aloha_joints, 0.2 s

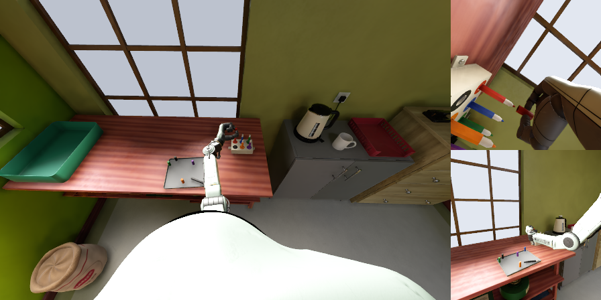R joints 10 25 59 -102 -39 17, 758 -314 960, 8 -100 0, 99 8 9, 3, tips 22 39 128, 25 69 131, 8 53 78, -13 51 69. Torso joints 676. Camera 102 -23 1650, 59 -19 -79, -30 -95 0
[0.178, 0.441, 1.035, -1.772, -0.681, 0.292, 0.02, 0.022, 0.039, 0.128, 0.025, 0.069, 0.131, 0.008, 0.053, 0.078, -0.013, 0.051, 0.069, 0.676]

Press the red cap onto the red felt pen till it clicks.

[0.179, 0.439, 1.038, -1.768, -0.680, 0.289, 0.00, 0.023, 0.043, 0.127, 0.025, 0.066, 0.129, 0.008, 0.053, 0.079, -0.013, 0.050, 0.069, 0.676]
